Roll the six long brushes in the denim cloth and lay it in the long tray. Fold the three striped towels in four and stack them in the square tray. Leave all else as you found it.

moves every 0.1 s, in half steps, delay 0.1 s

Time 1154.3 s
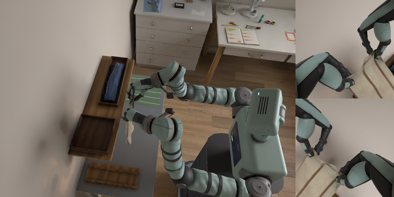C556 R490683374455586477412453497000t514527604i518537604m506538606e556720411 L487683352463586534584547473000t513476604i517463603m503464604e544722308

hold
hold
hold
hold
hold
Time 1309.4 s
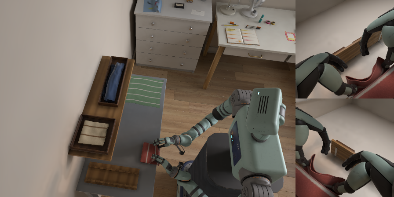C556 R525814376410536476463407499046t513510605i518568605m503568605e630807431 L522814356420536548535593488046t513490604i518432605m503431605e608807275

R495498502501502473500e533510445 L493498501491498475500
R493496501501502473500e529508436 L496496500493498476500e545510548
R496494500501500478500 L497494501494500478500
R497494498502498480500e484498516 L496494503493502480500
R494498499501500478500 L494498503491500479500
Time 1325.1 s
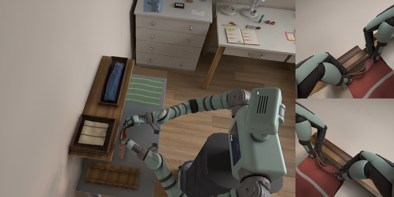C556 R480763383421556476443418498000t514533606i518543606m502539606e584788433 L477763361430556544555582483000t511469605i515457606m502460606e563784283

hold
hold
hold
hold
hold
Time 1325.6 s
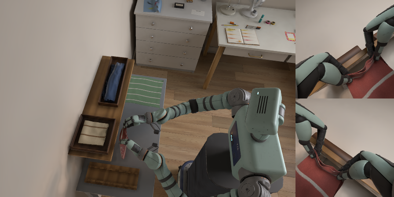C556 R480763383421556476443418498000t514533606i518543606m502539606e584788433 L477763361430556544555582483000t511469605i515457606m502460606e563784283

hold
hold
hold
hold
hold
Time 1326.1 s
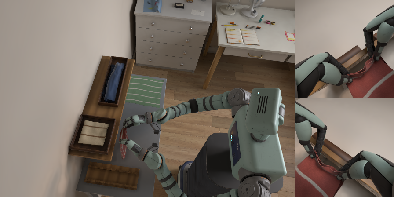C556 R480763383421556476443418498000t514533606i518543606m502539606e584788433 L477763361430556544555582483000t511469605i515457606m502460606e563784283

hold
R503508499 L504508500
R507522499 L507522499
R513532498e516514500 L513532498
R518534496 L517536498
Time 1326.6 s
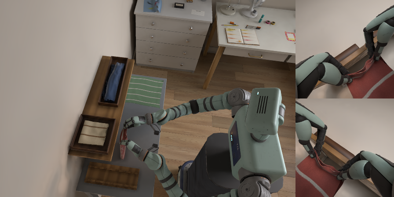C556 R481767383421556476443418498000t514533606i518543606m502539606e585789432 L478767361430556544555582483000t511469605i515457606m502460606e564786283

R524534497 L523536496
R528532495498500499500 L528532495
R530532496499500497500 L532530495498500499500
R531530497 L532530495
R532530495 L531528497501500498500
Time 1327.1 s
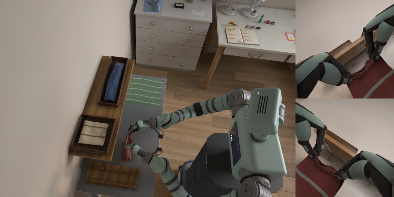C556 R487777382421557476442419498000t514533606i518543606m502539606e593795431 L484777360431557544555581482000t511469605i515457606m502460606e572793283

R533528493 L531528497501500498500
R534528496501500498500 L534528496
R534528496 L535528494499500497500e527516488
R535528494499500497500 L535528494
R535526494 L535528494
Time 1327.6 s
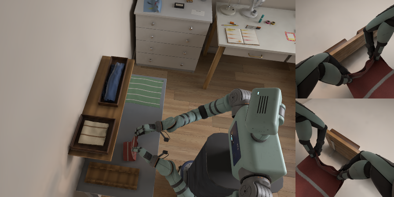C556 R497787381422558476440420498000t514533606i518543606m502539606e605802429 L494787359432558544557580482000t511469605i515457606m502460606e583800281

R534526496 L534526496498500499500
R535526494501500498500 L534526496
R535526494 L535526494499500497500
R534528496 L535528494
R535528494499498497500 L534528496
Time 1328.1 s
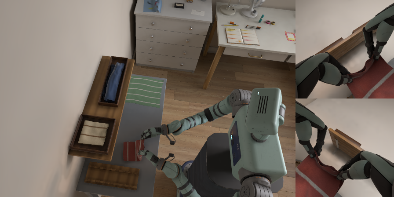C556 R505794380423559477439421498000t514533606i518543606m502539606e613805427 L503794358432560543558579481000t511469605i515457606m502460606e591803280

R535528494 L534526496
R534528496e534508496 L534528496499500497500
R532528495501500498500 L532530495
R532528495 L532530495499500497500
R532528495499500497500 L532530495
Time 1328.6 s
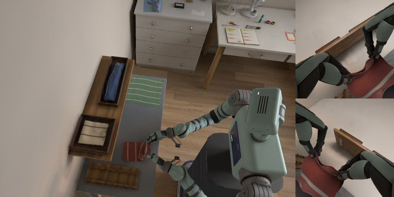C556 R514802378424561476438422497000t514533606i518543606m502539606e624808426 L511803357433561543559578481000t511469605i515457606m502460606e602807280

R532530495 L531530497499502497500
R532530495499500497500 L531530497
R530532496 L532530495499500497500
R530532496501500498500 L532530495e539504503
R532530495 L531530497e542502507
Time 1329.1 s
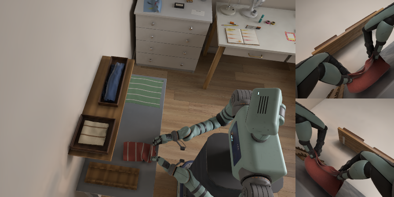C556 R523812377426562476436423498000t514533606i518543606m502540606e635810421 L520812355435563543561577480000t511469605i515457606m502460606e613809280

R531530497 L530530496e543502513
R527526497 L525526496
R520520497 L522522498
R511510497 L513510498
hold
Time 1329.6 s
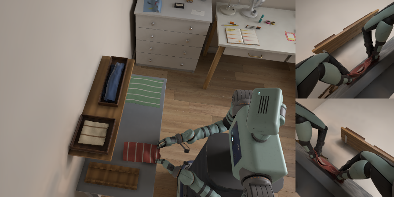C556 R529819376426563476436423497000t514533606i518543606m502540606e644809415 L527819355435563543561577480000t511469605i515457606m502460606e624810283

R502498501
L500498500
hold
hold
R497484501500500496500 L498482499499500497500
R495470502499500493500 L496470500498500492500
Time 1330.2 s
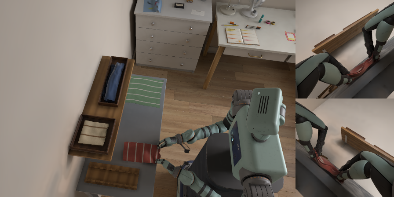C556 R530819376426563476436423498000t514533606i518543606m502540606e645809414 L527819355435563543561577480000t511469605i515457606m502460606e625810284

R493458501500500488500e459496557 L493460501497500489500
R491450500502500485500e449494559 L491450500496500486500
R492446502502500485500e446492548 L490446501494500485500
R492446502500500484500e448492533 L492446502495500484500
R490444501501500482500e446492518 L492444502495500484500
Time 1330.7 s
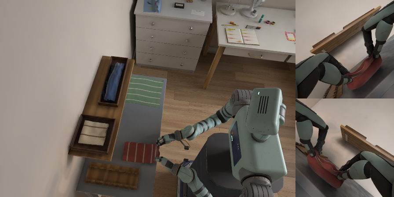C556 R527808377435572477426432497000t514533606i518544606m502540606e631808429 L524808355443572540570568477000t511469605i515457606m502460606e607807274

R490444501501500482500e443492507 L492444502494500483500
R490444501501500482500 L491444500494500483500
R493446501502500480500 L490444501494500483500
R493446501502500480500 L492444502494500483500e448488528
R493444501501500482500 L495444502495500481500e449486534
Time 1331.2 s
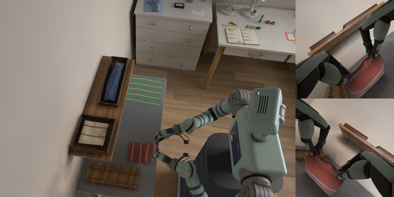C556 R525795377447582477417445497000t514534606i518544606m502540606e619806429 L522795355455581536579555474000t511469605i515457606m502460606e596805277

R495444502501500482500 L496444500495500481500e453486540
R497444501502502480500e433480477 L497444501494500483500e454484546
R500446500503502479500e426474484 L500446500495498481500e447478542
R500444500501500478500e425468486 L502446501493498480500e438468534
R503444499501500478500e428464481 L503446499491500479500e436462533
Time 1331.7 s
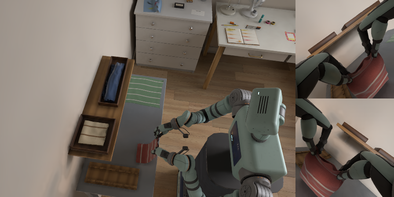C556 R524781377463590478408461497000t514534606i518544606m502539606e602802423 L521781355470590532588539472000t511469605i515457606m502460606e583800287

R507446499501500478500e431462476 L505446498492500477500e439458532
R513450498502500476500e437462474 L513448498492500477500e444456531
R518454496502500476500e444460473 L517452498491500479500e449456526
R529460498502500480500e458466481 L527460497494500483500e458460513
R537468495502500485500e466472499 L538470494494500485500e463464493
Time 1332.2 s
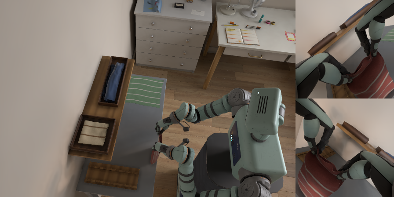C556 R526768377483596478402482496000t514534606i518544606m502539606e584792416 L523768355489596525594518470000t511469605i515457606m502460606e567789296

R535478494503500490500e468468533 L538478494497500489500e466466479
R527486497502500492500e473466553 L530486496498500492500
R516494500e486476538 L517494498
Re497492514
L503498499498500499500
